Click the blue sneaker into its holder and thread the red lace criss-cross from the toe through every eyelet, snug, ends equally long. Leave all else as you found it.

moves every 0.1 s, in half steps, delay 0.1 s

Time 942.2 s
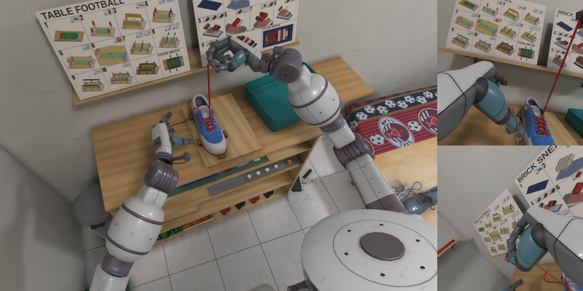C557 R489651427409523466462483591000t524550634i528565637m508556579e626723388 L461709404538558572563541434079t522509653i522373653m509446593e415731248

Lt500502499
R499504497498500499500 L497498497497508497500t500493501i500504501
R499512491496500501500 L491496490492520493500t500489501i500507502
R498518487496500501500e510510495 L483492483488528492500t500487501i500509501
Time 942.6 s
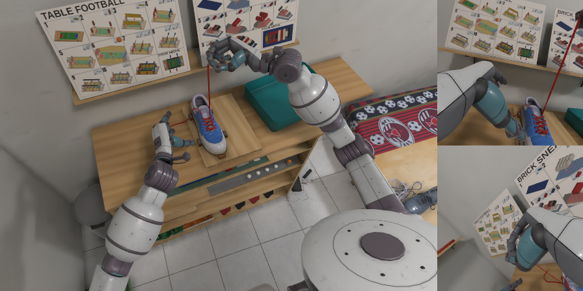C557 R489651426409523466462484591000t524550634i528565637m508556579e626723388 L461710404540558571562540432082t522512652i522372653m509446593e414730247

R499520485496500501500 L481490481488530492500t500489500i500510500
R498518487494500500500 L481488481489532490500t500489500i500510500
R498520487494500500500 L481490481487532489500t499489500i499510500
R498518487496500499500 L481490482487530489500t500490497i500510500
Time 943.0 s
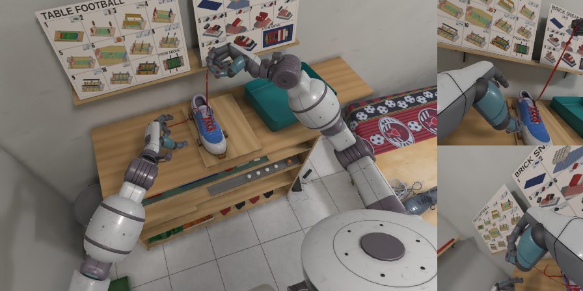C557 R489655423409521465462487592000t524550634i528565637m508556579e627726387 L459708399557561556548530418060t522496653i522385654m509446593e407715241

R498520487494500498500 L482490485489530490500t501490491i500511496
R498520487494500500500 L486488486489532490500t502489483i501511490e497488514
R498520487494500500500 L490490488487532489500t502491483i502510485
R500518487496500501500 L491488490487532489500t501493489i502509485
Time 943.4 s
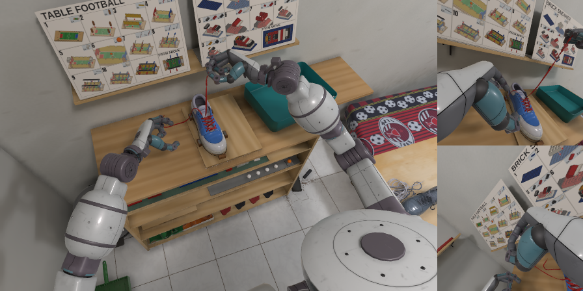C557 R488659421409520464462491592000t524550634i528565637m508556579e628729385 L456706395571560537531520407038t523482645i522400650m509446593e406708241

R500520487496500501500 L493488491489532490500t500493495i502509490
R498520487494500500500 L496486492490528486500t500491499i502509496
R498518487494498498500 L498488495493518478500t500491499i501510499
R498518487494498498500 L498488495495510473500i501510500
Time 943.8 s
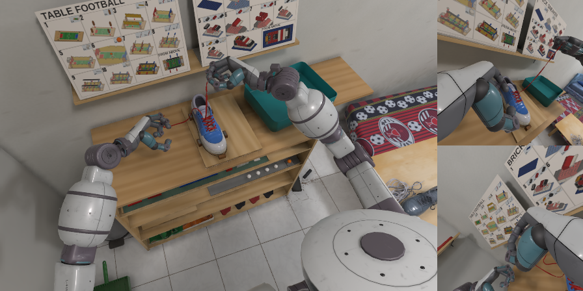C557 R488663418409519464462495592000t524550634i528565637m508556579e629732384 L455704392582556515511510401023t524472633i525412635m509446593e407711249

R498520487496500501500 L499488496496506471500i501505500
R498520487496500501500 L501488498496506471500t500495500i500504500
R498520487494500500500 L504486501496506471500t500504500m500500499
R500514489 L506486502496506471500t501501499i501505498m500500497e509520512
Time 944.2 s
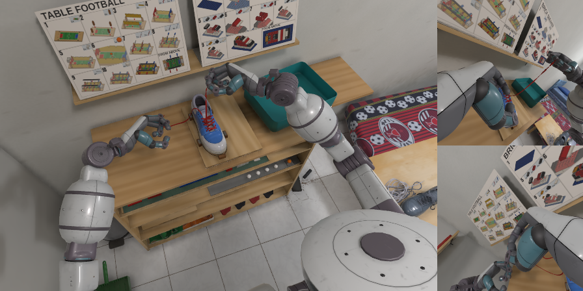C557 R488667415409518463462498592000t524550634i528565637m508556579e629735382 L455700391592539508507505400011t524465633i526420635m509446593e409716252

R500508494 L507486505497506471500t500501500i500501500m499500500e510520512
L508484507497506471500t500497500m500500501
L516484514496506471500t500496501
L524486521502500465500t500499500i500501500
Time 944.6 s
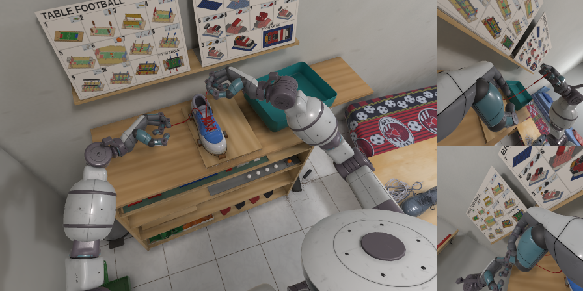C557 R488669413409517462462500592000t524550634i528565637m508556579e630737381 L457696392598519503503502400010t524465633i526423635m508446592e411721255

L532486529512488453500t501497499i501504499m500500498
L542488536519478447500t500499500i500499500m499500500e559614508
L546486542520474444500t500499500i500500499e586636522
L552484544520476444500t499499501i499498501m500500501e604640535
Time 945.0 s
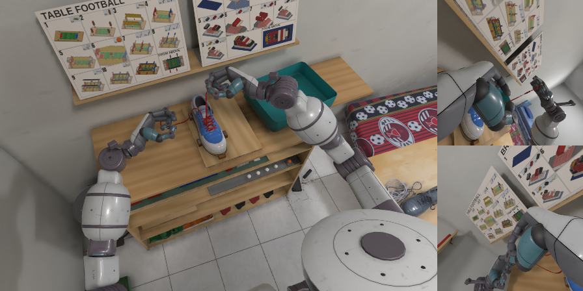C557 R488669413409517462462500592000t524550634i528565637m508556579e630737381 L463691398599489509510507401006t525462633i527425635m509446592e419736258

L555486543520478445500t500499500
L556486539517482447500t500499500
L556484533516492450500
L558484527514500454500
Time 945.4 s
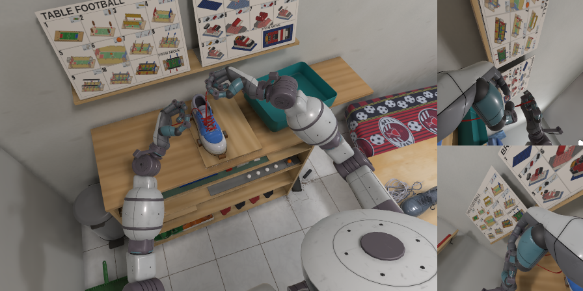C557 R488669413409517462462500592000t524550634i528565637m508556579e629737381 L472686407585451519529512405007t524461633i526423636m509446593e441762267

L559484525514504456500
L552488521512504462500
L530492511507502479500
L508496503503500492500
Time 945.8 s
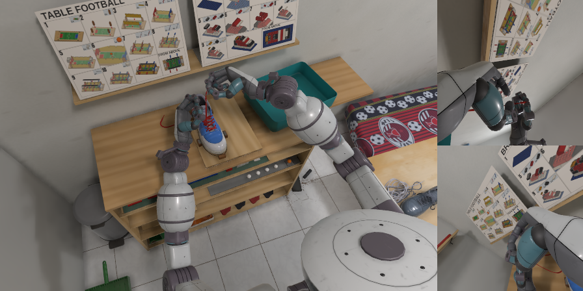C557 R488669413409517462462500592000t524550634i528565637m508556579e629737381 L483682412566426512531512406007t524461633i526423636m509446593e469777279

hold
hold
hold
hold
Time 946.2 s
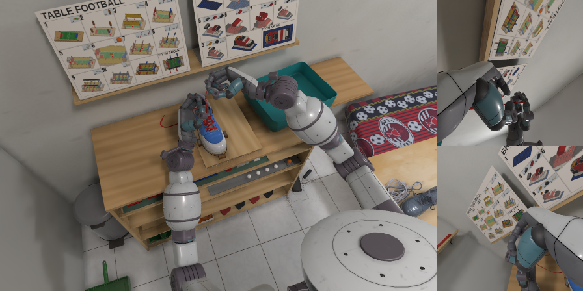C557 R488669413409517462462500592000t524550634i528565637m508556579e629737381 L483682412564424512531512406007t524461633i526423636m509446593e472778281

hold
hold
hold
hold
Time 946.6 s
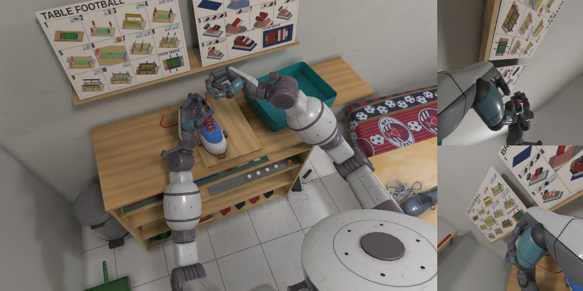C557 R488669413409517462462500592000t524550634i528565637m508556579e629737381 L483682412564424512531512406007t524461633i526423636m509446593e472778281

hold
hold
hold
hold
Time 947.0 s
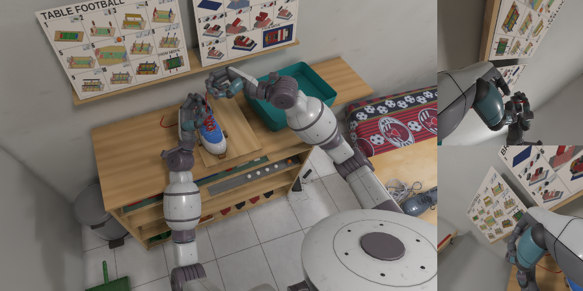C557 R488669413409517462462500592000t524550634i528565637m508556579e629737381 L483682412564424512531512406007t524461633i526423636m509446593e472778281

hold
L508490501
L516478504e514500515
L521470507e522500523
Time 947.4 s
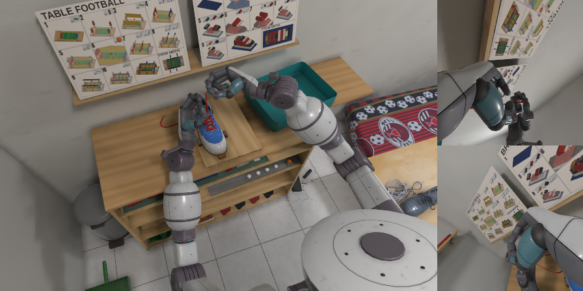C557 R488669413409517462462500592000t524550634i528565637m508556579e629737381 L484681412564424512531512406007t524461633i526423636m509446593e472778281

L519474507e522500521
L512482502e513500511
L507492498
L503496497
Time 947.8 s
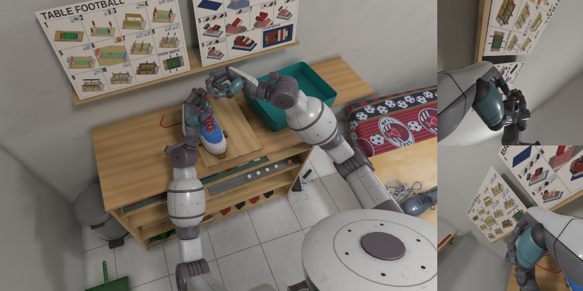C557 R488669413409517462462500592000t524550634i528565637m508556579e630737381 L488676413564424512531512406007t524461633i526423636m509446593e476778285

hold
hold
Lt500498500i500502500
Lt500495500i501506500
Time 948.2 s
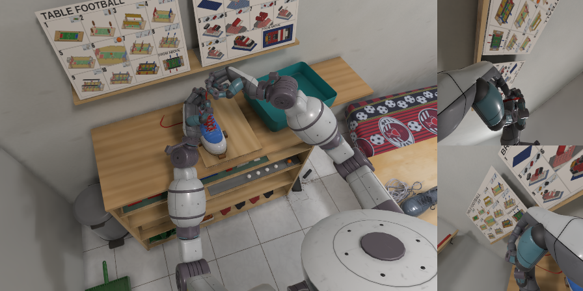C557 R488669413409517462462500592000t524550634i528565637m508556579e629737381 L488675413564424512531512406007t524461633i526423636m509446593e476778285

hold
Lt500496500i501506500
Lt500497500i501506500
Lt500497500i501506500
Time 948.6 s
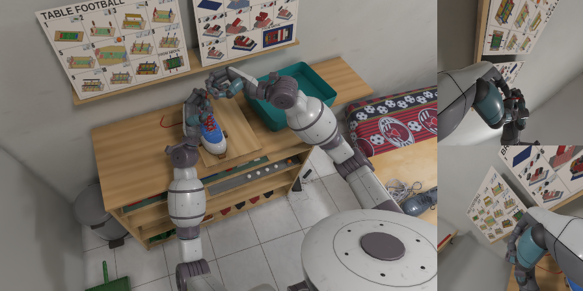C557 R488669413409517462462500592000t524550634i528565637m508556579e629737381 L488675413564424512531512406000t524457633i527429636m509446593e476778285

Lt500497500i501506499
Lt500496500i501505499
Lt500496500i500505499
Lt500495500
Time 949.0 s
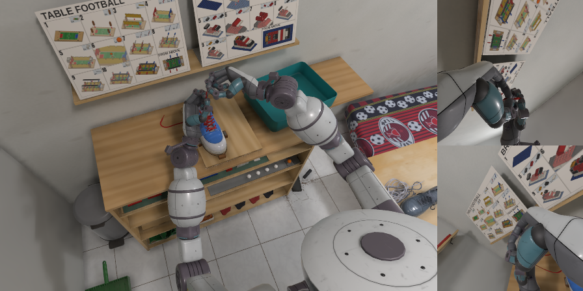C557 R488669413409517462462500592000t524550634i528565637m508556579e629737381 L488675413564424512531512406000t524453634i528435636m509446593e476778285

Lt500500499i500501499
Lt500497498i501503497m500500499
Lt500495497i501506496m500500496
Lt501493497i501507496
Lm500500496
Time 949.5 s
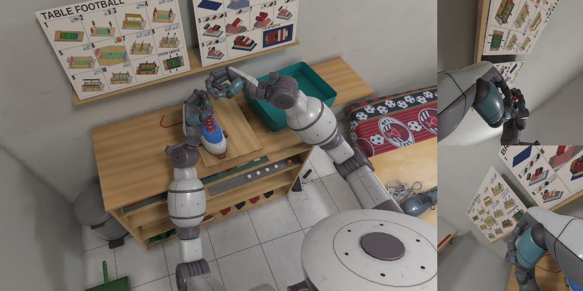C557 R488669413409517462462500592000t524550634i528565637m508556579e629737381 L488675413564424512531512406000t524452633i528436635m509446591e476778285

Lm500500496
Lm500500496
Lm500500496
Lm500500496
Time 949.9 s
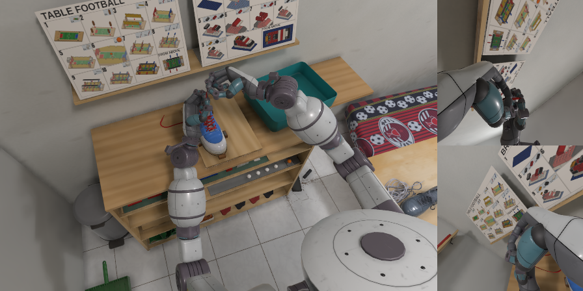C557 R488669413409517462462500592000t524550634i528565637m508556579e629737381 L488675413564424512531512406000t524452633i528436635m509445586e476778285

Lt501493497i501507496m500500496
Lt501490495i502510494m500500496
Lm500499497
Lm500499498
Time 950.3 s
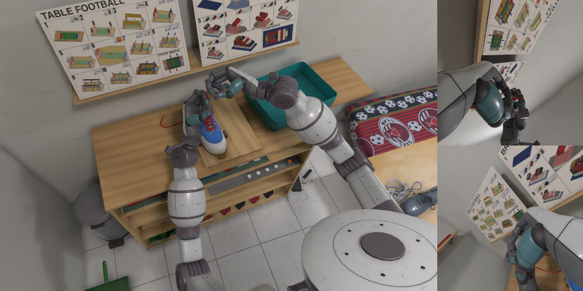C557 R488669413409517462462500592000t524550634i528565637m508556579e629737381 L488675413564424512531512406000t524451633i528436635m509445581e476778285

Lt501490495
hold
Lm500500499
hold
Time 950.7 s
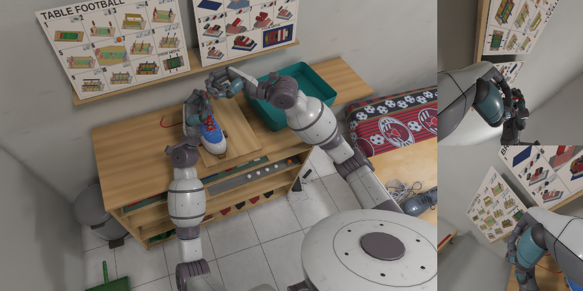C557 R488669413409517462462500592000t524550634i528565637m508556579e629737381 L488675413564424512531512406000t524451633i529437635m509444579e476778285

hold
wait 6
R500504500
R500506500
R500506500
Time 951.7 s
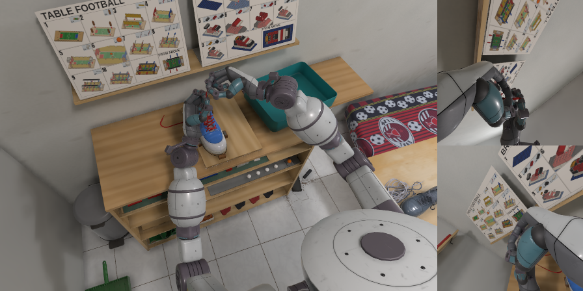C557 R488669413409517462462500592000t524550634i528565637m508556579e630737381 L488675413564424512531512406000t524451633i529437635m509444578e476778285

hold
hold
hold
R500496500
R500494500
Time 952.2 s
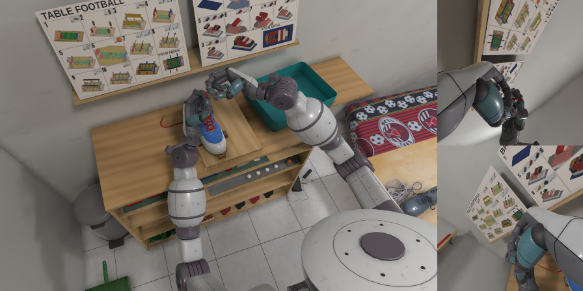C557 R488670413409517462462500592000t524550634i528565637m508556579e630737381 L488675413564424512531512406000t524451633i529437635m509444578e476778285

R500494500t501506496i501494495m500499503
Rt500498498i500502498m500498509
Rt500493500i499508499m500499512
Rt500492500i499509500
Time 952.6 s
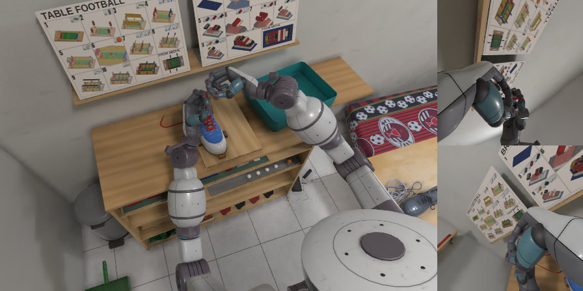C557 R488669413409517462462500592000t524550633i528566636m508555582e629737381 L488675413564424512531512406000t524451633i529437635m509444578e476778285

Rm500500506
Ri500502500
hold
hold
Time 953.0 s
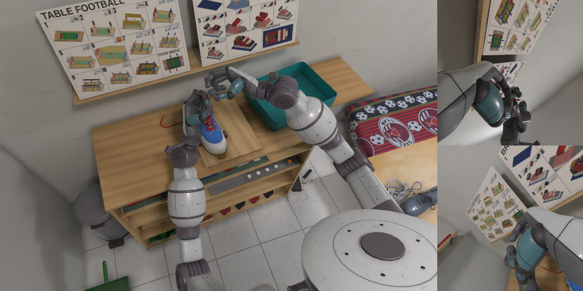C557 R488669413409517462462500592001t524542633i527574635m509554593e629737381 L488675413564424512531512406000t524451633i529437635m509444578e476778285

hold
Rt500501500
hold
R502500501
R513494507
R526488511
R537478515
R537474515
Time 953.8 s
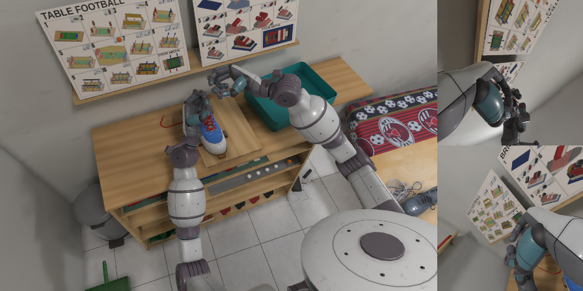C557 R491667415409517462462500592000t524543633i527574635m508554593e631736381 L488676413564424512531512406000t524451633i529437635m509444578e476778285

R524480509
hold
R500500500
hold
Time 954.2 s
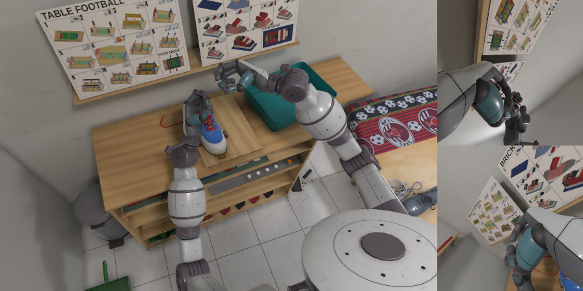C557 R496664417409517462462500592000t524543633i527574635m509554593e635734382 L488675413564424512531512406000t524451633i529437635m509444578e476778285

hold
hold
hold
R526500509 L486508491493506519500e443480482
R553502517 L473516480486514538500e380452461
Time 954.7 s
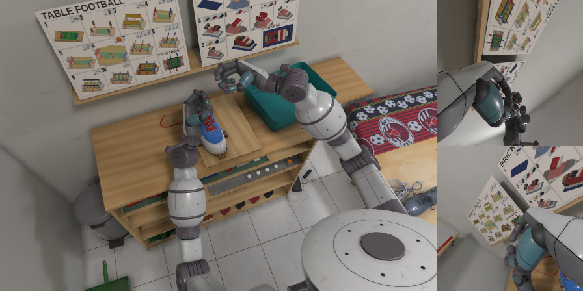C557 R496664417409517462462500592000t524543633i527574635m508554593e635734382 L488675413564424512531512406000t524451633i529437635m509444578e476778285

R567508520501502498500 L465518475483516547500e347428452
R562520516504504495500 L468518476484516550500e352414456
R558540517512514490500 L468520482484516550500
R550560514519522483500 L469522487482514549500
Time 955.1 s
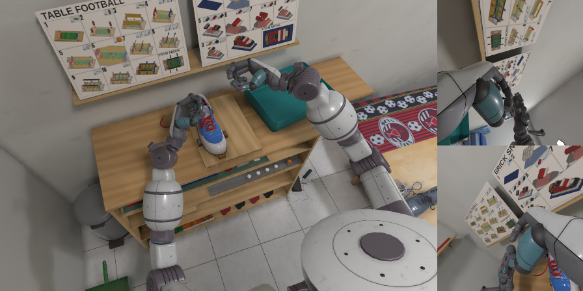C557 R508666420409519464463499593000t524543633i527574635m509554593e645734380 L484680408584447510518510402000t524451633i529437635m509444578e450766276

R545570510522526480500e565508472 L469526491481502546500
R540574508525528479500 L470528494481488546500
R533576508525528479500 L472532501482478545500
R522576510525526479500 L473534505484474545500
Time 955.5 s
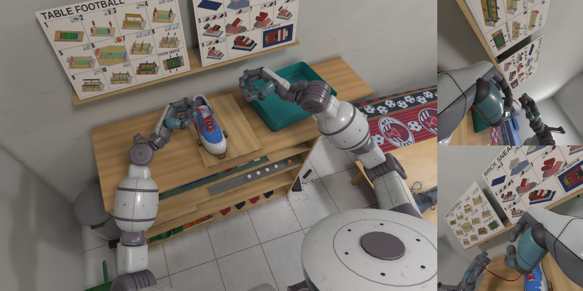C557 R518681424408535485480489597000t524543633i527574635m508554593e659736374 L479687407597478514514502401000t524451633i529437635m509444578e429747269

R507574515526524480500 L473536510484472543500
R495572520528524480500 L477536511484472543500
R482570519530522481500e476538483 L478536513484472543500
R474568520530522481500e465542485 L478536515483472543500
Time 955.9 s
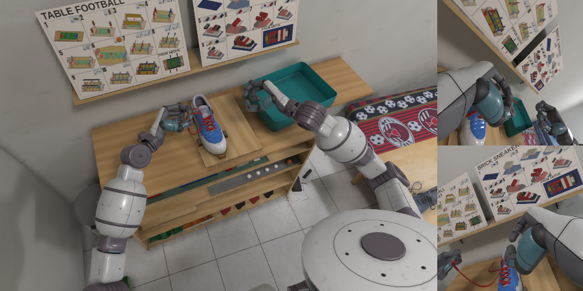C557 R521697428413549509495472596000t524543633i527574635m508554593e661744369 L474696409594510533533498406000t524451633i529437635m509444578e415728259

R467568522530522481500e453548483 L480538520483472541500
R464568523531522484500e446552479 L482540526486472538500
R461570524531522484500e445552476 L483542530489468532500
R465564521529520483500 L486544533492466527500
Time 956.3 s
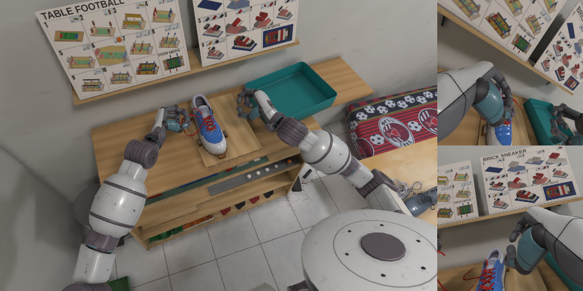C557 R515711433423555534503451587000t524543633i527574635m508554593e653753365 L469705414579539547551500414000t524451633i529437635m509444578e410715259

R476542513519514490500 L486544538494466523500
L487546542494468521500
L488544545494466521500
L490546545496466524500e533536556
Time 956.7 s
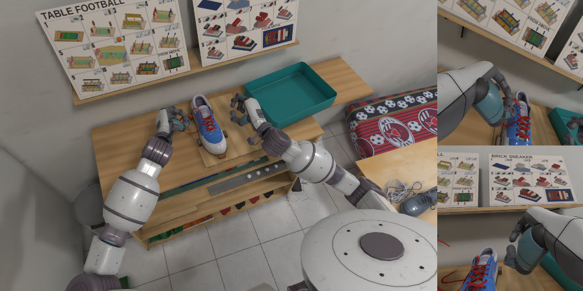C557 R511720437432555549507439579000t524543633i527574635m508554593e645760361 L465715422558554561569506428000t524451633i529436636m509444578e413720266

L491548543494466523500
L490544541494468521500
L494530528497480514500
L500514511498492506500
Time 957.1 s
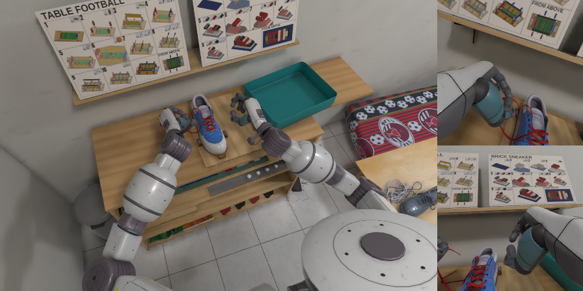C557 R511720437432555549508439579000t524543633i527574635m508554593e645760361 L461724432534563570582516446000t524451633i529437636m509444578e420727277

L500504500
hold
hold
hold
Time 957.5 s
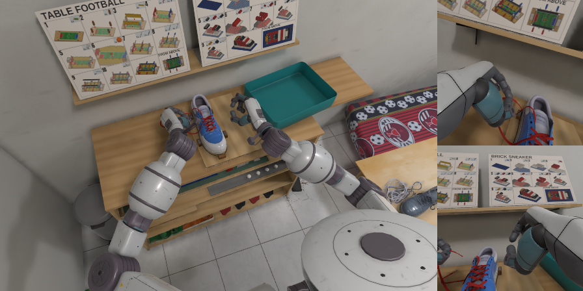C557 R511720437432555548507439579000t524543633i527574635m508554593e645760361 L461726433530565570584517449000t524451633i529437636m509444578e421728279

Rt503501501i499503502m500500501
Rt527513502i498520510m499499514
Rt550532494i500563509m497532553
Rt554551479i503587491m496595556
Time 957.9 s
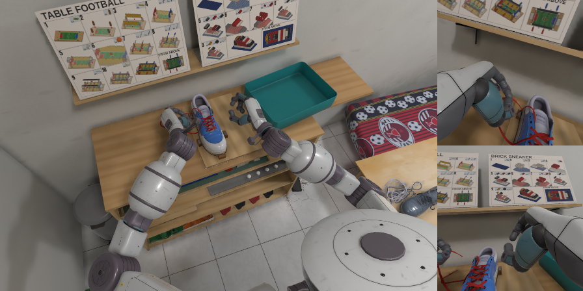C557 R511720437432555548507439579000t540549636i525586643m508553602e645760361 L461726433530565570584517448000t524451633i529437636m509444578e421728280

Rt533562464i510574479m499632515
Rt502557461i510537480m501604480
Rt486538472i508513489
Rt490514489i503504496m500505495
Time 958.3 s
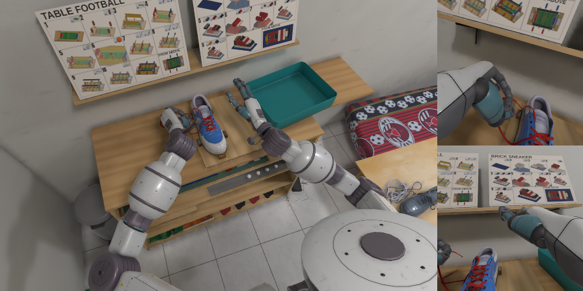C557 R511720437432555548508439579038t584618597i534670627m506683633e645760361 L461726433530565570584517448000t524451633i529437636m509444578e421728280

Rt499493505i495480517m499473518
Rt496474515i489438533m499416524
Rt482458517i490403529m501381484
Rt466448506i495415512m503402448
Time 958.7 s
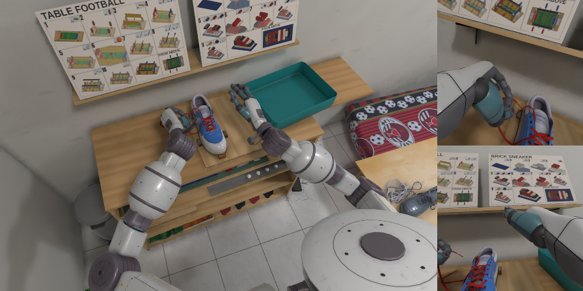C557 R511720437432555548507439579001t573610604i527634652m505629655e645760361 L461726433530565570584517448000t524451633i529437636m509444578e421728280

Rt463454494m502452447
Rt473469494i501484497m501489474
Rt485484494i500495499m501497491
Rt492498495i501495499m500500493
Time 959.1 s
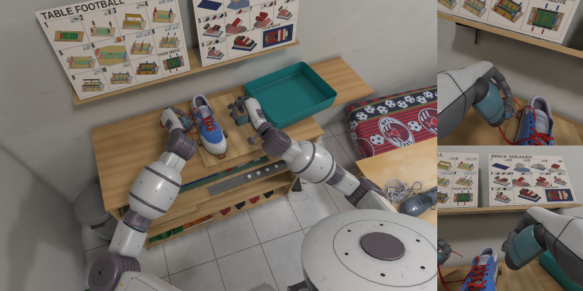C557 R511720437432555548507439579000t536557606i525566656m508554599e645760361 L461726433530565570584517448000t524451633i529437636m509444578e421728280

R485502507499494491500t498500497m500500495 L502502501503500497500
R455504520499482474500t498500498 L506510500509500493500
R432504531498472459500i500497499 L508516501514500490500
R423506536497468454500 L508518501515502486500
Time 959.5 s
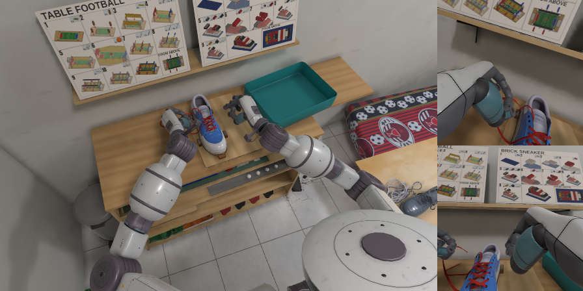C557 R505721439435563543494439579000t531554601i526561654m508554593e644755366 L462727433532561573585517449000t524451633i529437636m509444578e422730279

R425506537497468454500e463382585 L509518499515502486500
R426506535495468454500 L511518500517502487500
R431506533496470458500 L511516500517502487500e513534481
R444510525497476467500t500500499 L511518500515502486500
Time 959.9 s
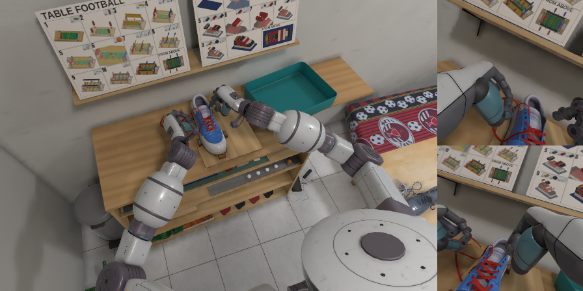C557 R490723446451582528458449575000t530554600i526561654m508554593e636732383 L464730433538549579585515450000t524451633i529437636m509444578e425737275

R464516517497484478500 L511518500515502486500
R485522507500492489500 L513518500517500487500
R496526501 L510514501514500490500
R500528500
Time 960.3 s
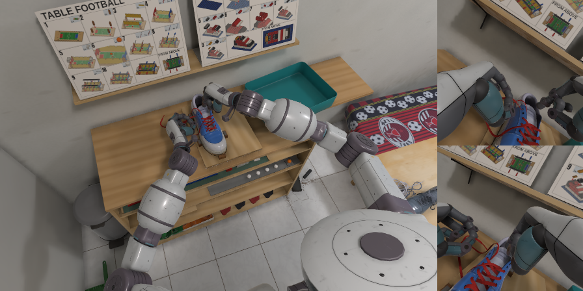C557 R484728449460589523444457571000t530554600i526560654m508554593e627722389 L466733434543536583586512451000t524451633i529437635m509444578e428745271

R500522500 L500502500
R500514500
hold
hold
